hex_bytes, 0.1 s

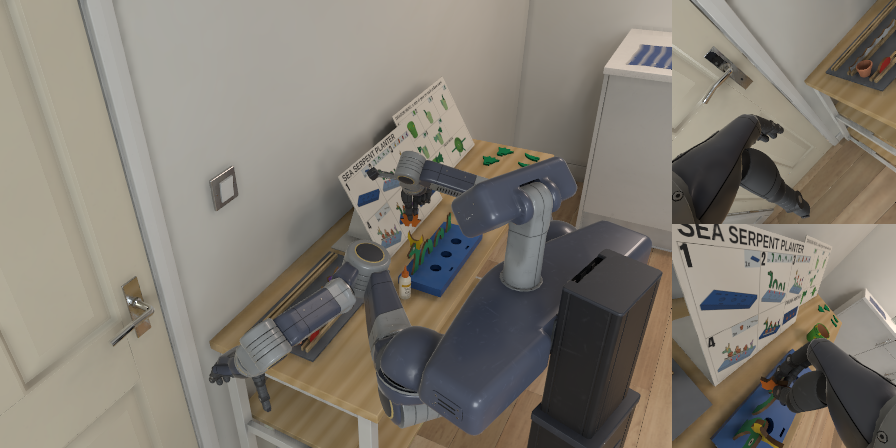R 160 948 1477, 1 100 -1, 25 1 97, 1, tips 15 38 124, 25 54 126, 6 55 125, -10 43 56, -22 41 51. L -223 940 852, 0 100 0, 69 0 -72, 96, tips 15 12 123, 21 -106 124, 4 -106 125, -13 -107 122, -28 -104 102. Base. Camera 1891, -3 55 84, 100 5 0

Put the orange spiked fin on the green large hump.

7898328048068058E2FFF800800800800800800800800800800800800800800800800800800800800800000800800800800800800800800800800800800800800800800800800
